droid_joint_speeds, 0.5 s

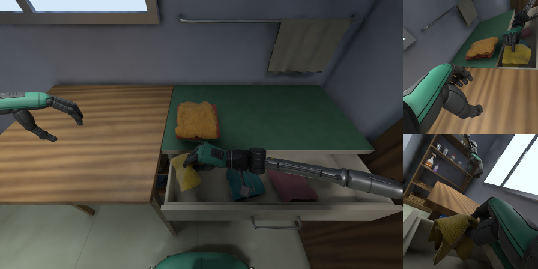R joints 60 45 -91 99 -3 22 60, 418 44 803, 8 67 -74, 20 71 67, 0, tips 12 37 123, 17 57 125, 7 45 63, -10 43 56, -22 42 51. L joints 35 96 -36 99 141 -56 -59, 445 375 962, 0 -26 -97, -65 74 -20, 60, tips 15 -9 125, 21 -84 125, 4 -84 125, -13 -84 121, -28 -87 109. Torso joints 237. Base. Head 0 41. Camera 141 0 1286, 66 0 -75, 0 -100 0

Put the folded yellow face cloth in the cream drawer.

[-0.07, -0.04, 0.03, -0.07, 0.01, 0.02, -0.05, 1.00, 0.000, 0.000, 0.000, 0.000, 0.000, 0.000, 0.000, 0.000, 0.000, 0.000, 0.000, 0.000, 0.000, 0.000, 0.000, 0.00, 0.00, 0.00, 0.00, 0.00, 0.00, 0.00, 0.38, 0.000, 0.000, 0.000, 0.000, 0.000, 0.000, 0.000, 0.000, 0.000, 0.000, 0.000, 0.000, 0.000, 0.000, 0.000, 0.000, 0.000, 0.000, 0.000, 0.00, 0.00]
